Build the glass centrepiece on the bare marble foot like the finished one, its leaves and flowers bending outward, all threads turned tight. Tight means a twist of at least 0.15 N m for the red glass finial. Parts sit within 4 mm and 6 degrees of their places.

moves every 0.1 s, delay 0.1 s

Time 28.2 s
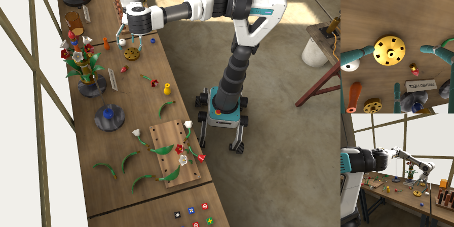C560 R450801534498595468493468405111t500438699i554531700m447531699e477699474

hold
hold
R500512500
R499524499
R499532499
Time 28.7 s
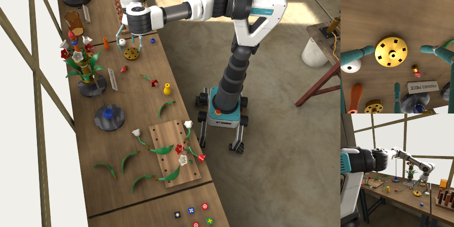C560 R450803535498595469493469405111t500438699i554531700m447531699e477699474

R499529500
R501519500
hold
hold
Rt500503500i498499500m503498500
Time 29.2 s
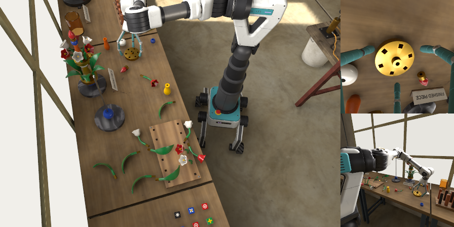C560 R449813534498595469493469405111t500438699i554531700m447531699e475701478

Rt500506500i496497500m504497500
Rm504497500
Rt500506500i496497500m505498500
Rt500505500i496498500m505498500
Rt500501500i496498500m505498500
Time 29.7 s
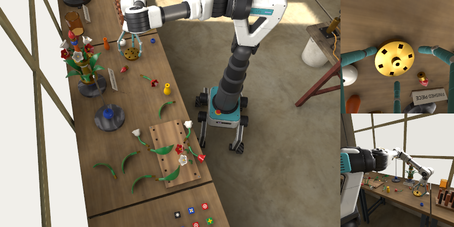C560 R449813534498595469493469405101t500444699i550529700m451528699e475701478

Ri496498500m504497500
Rt500499500i496498500m504497500
Ri496498500m504497500
Ri496498500m504498500
Ri496498500m504498500
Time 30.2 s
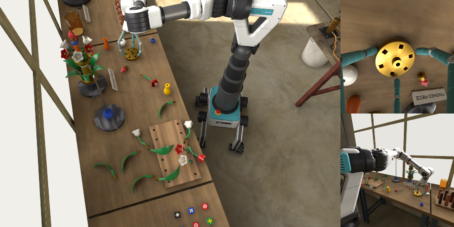C560 R449813534498595469493469405090t500445699i544525700m458524699e475701478

Ri496498500m504498500
Ri496497500m504498500
Ri496497500m504498500
Ri496497500m504498500
Ri495498500m504497500
